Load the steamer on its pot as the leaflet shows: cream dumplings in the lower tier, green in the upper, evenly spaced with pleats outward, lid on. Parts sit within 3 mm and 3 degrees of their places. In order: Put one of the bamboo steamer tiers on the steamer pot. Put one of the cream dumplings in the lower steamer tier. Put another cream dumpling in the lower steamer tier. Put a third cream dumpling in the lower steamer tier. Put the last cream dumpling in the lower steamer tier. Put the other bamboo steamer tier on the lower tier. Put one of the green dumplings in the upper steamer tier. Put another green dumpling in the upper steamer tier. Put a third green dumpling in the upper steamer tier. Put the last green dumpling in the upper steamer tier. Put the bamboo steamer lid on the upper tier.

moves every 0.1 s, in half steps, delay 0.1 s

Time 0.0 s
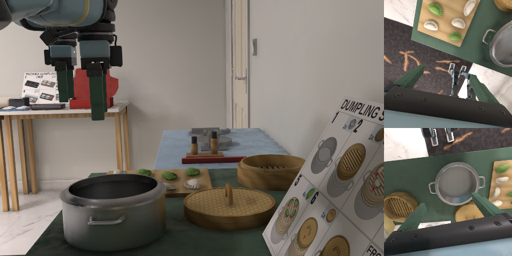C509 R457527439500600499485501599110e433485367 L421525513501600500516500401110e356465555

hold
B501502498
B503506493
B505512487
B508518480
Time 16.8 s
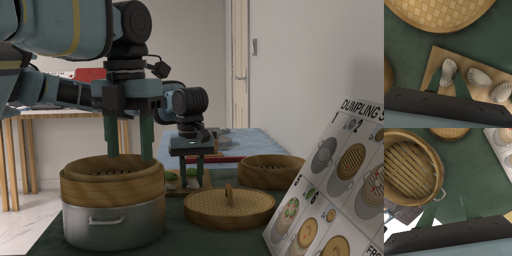C509 R471543417501600499589499455057e420489360 L497583515500600500401500484030e443535570

R462494402500500503508 L500496500
R465494410 L500480500
R469494417500500500504 L499458498
R473496432e452504459 L491436489498502501500
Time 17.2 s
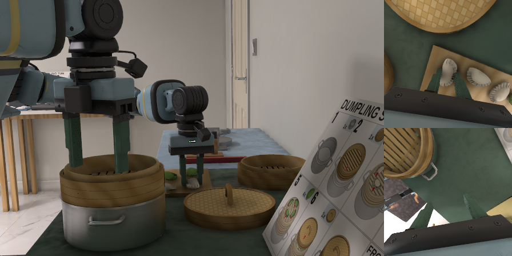C509 R463542396500600500589500455074e407491343 L497581515500600500402500483030e444534570

R479496445e460500470 L481422477500504503500
R487498464 L469420461501504504500e519458485
R494498479 L459422446501504504500e520440484
R497500490 L452426441501504504500e520430481
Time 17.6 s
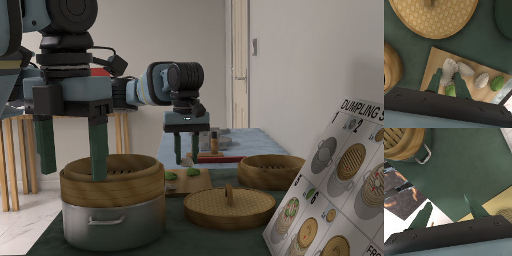C509 R458541384500600500589500455078e398492336 L493565509498600500401498485030e446527568

R497500497500500500503 L452428441498504504500e518430478
L448436436498504504500e517436471
R501500502 L443446430499504506500e518450462
L438464424499504506500e518454455
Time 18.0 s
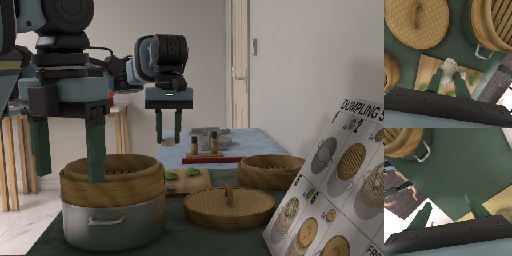C509 R457541383500600500589500455081e397492335 L482550496496600500401496488030e450512563

L437482420499504506500e516464453
L436492418
L433498418498504504500
L435498416498504504500
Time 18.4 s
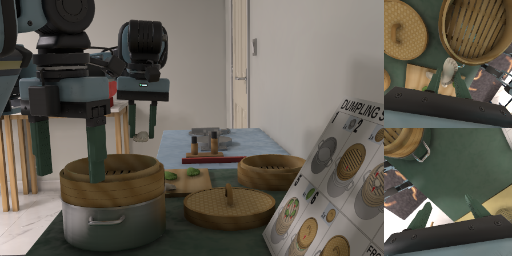C509 R457541383500600500589500455081e397492335 L468545478493600500401493490030e454505552

L434500419499504506500
L438500424e510490430
L445502429498504504500
L455506441
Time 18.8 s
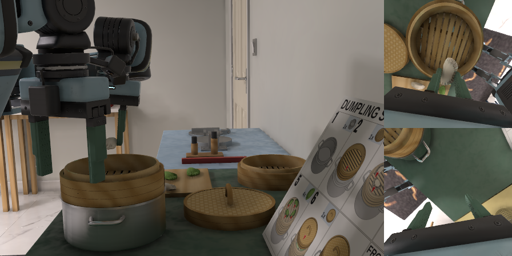C509 R457541383500600500589500455081e397492335 L454545460490599500401490493030e458504536

L466510458500502503500
L480510475
L491512489
L497508497
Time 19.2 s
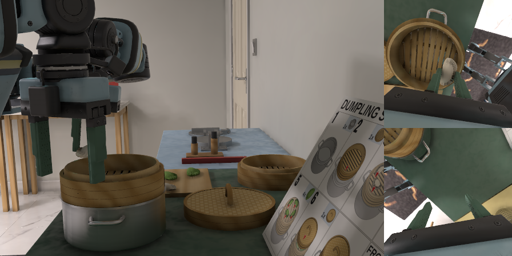C509 R457541383500600500589500455081e397492335 L446546450488599500401488495030e458505526

L499504498
hold
hold
hold
hold
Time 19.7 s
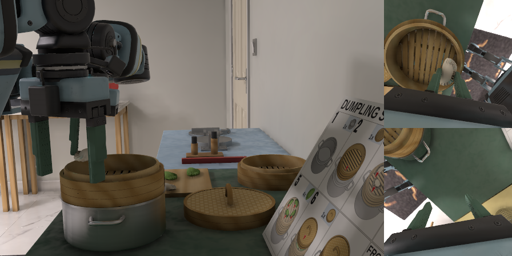C509 R457541383500600500589500455081e397492335 L446547450488599500401488495030e458505526

hold
L500510500
L499522498
L497536500
L497544500497500500500
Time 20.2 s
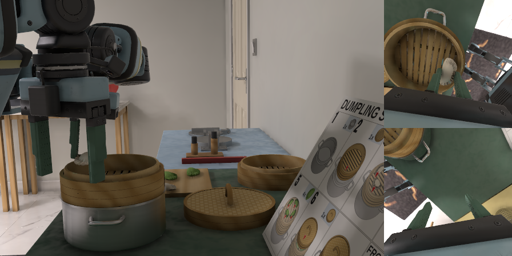C509 R457541383500600500589500455081e397492335 L446550450488599500401488495030e459507526

L497544500
L497534500
L499520498
L500508500500500500506
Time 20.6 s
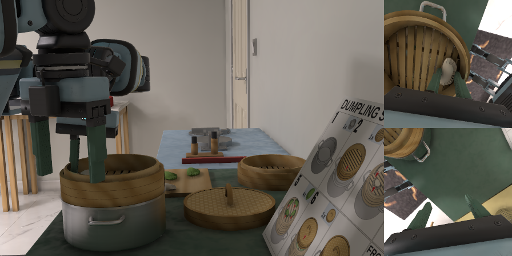C509 R457541383500600500589500455081e397492335 L445559450488599499401488495030e459512527

hold
hold
hold
hold
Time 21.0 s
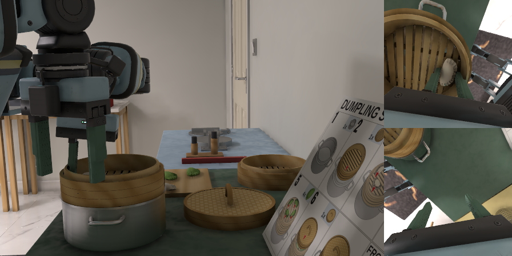C509 R457541383500600500589500455081e397492335 L445560450488599498401488495036e459513527

hold
L503490500e500486500
L504480499
L508462501
L512446506
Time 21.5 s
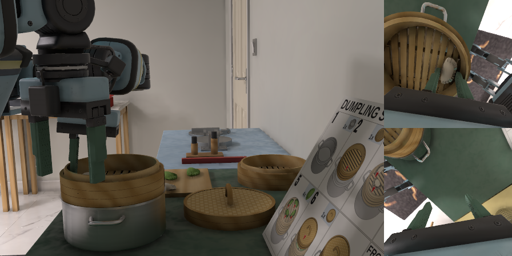C509 R457541383500600500589500455081e397492335 L446557450488599499401488495036e459511527

L516442526502498499500
L514448553502498496503
L518468576
L522490590500500497503
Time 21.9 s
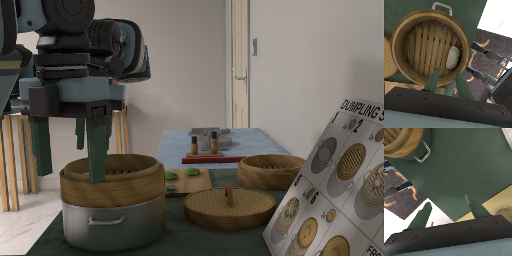C509 R457541383500600500589500455081e397492335 L449545458490599499401490494039e458505532

R500500500 L523502595502498496500e482498595
L523510595502498496500
L520522592502500496500
L519534590502500496504
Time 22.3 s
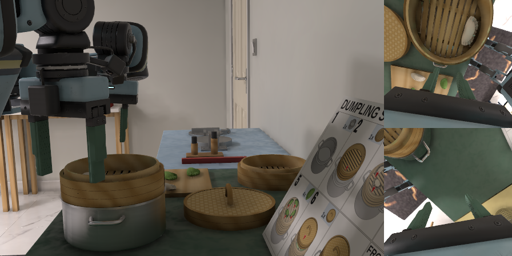C509 R457541383500600500589500455081e397492335 L454546479493600499401493493041e454505552

L518544586502498496500
L516550580502498496500
L515558575502498496500
L514562571501498494503
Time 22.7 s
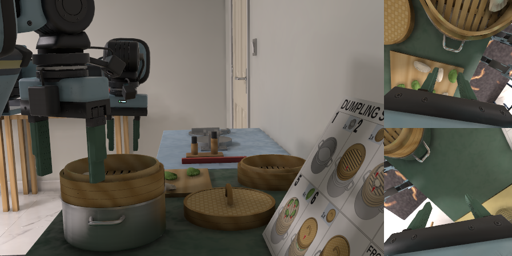C509 R457541383500600500589500455081e397492335 L458556497496600500400496492045e446511570

L510560564
L508554555500500497500e461514547
L507546543
L505536532500500497500
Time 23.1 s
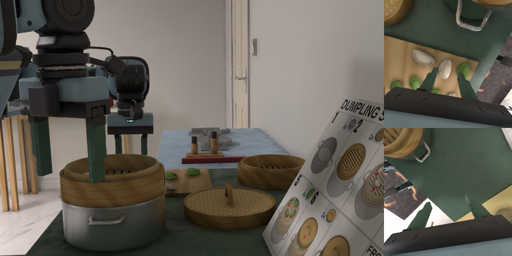C509 R457541383500600500589500455081e397492335 L460569511499600500400499491048e437517583

L505524519
L503512510
L501506504
hold
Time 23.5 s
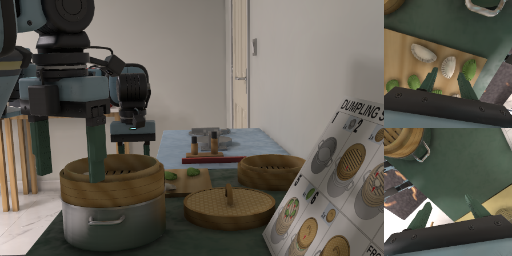C509 R457541383500600500589500455081e397492335 L461574515500600500400500491048e433518587

hold
L500500500
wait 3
L498514501500498500497
L498526501502496499500
L500534500
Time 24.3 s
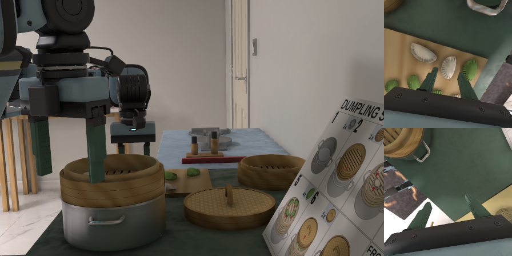C509 R457541383500600500589500455081e397492335 L461575515500600500400500491047e433519587

L499536498
L499528498
L497516500499500498485
L498506501
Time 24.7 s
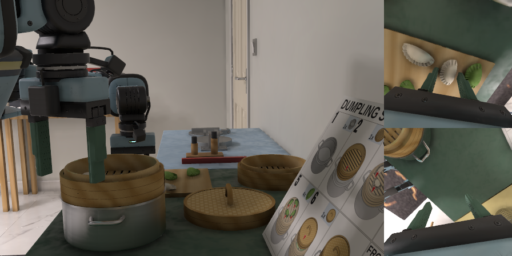C509 R457541383500600500589500455081e397492335 L460582515500600501401500490045e433522586

L500502500500500500497
hold
hold
hold
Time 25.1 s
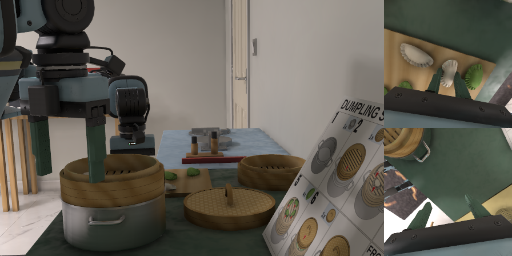C509 R457541383500600500589500455081e397492335 L460583515500600501401501490028e433522586

L500496500
L500480500
L500458500
L502436490
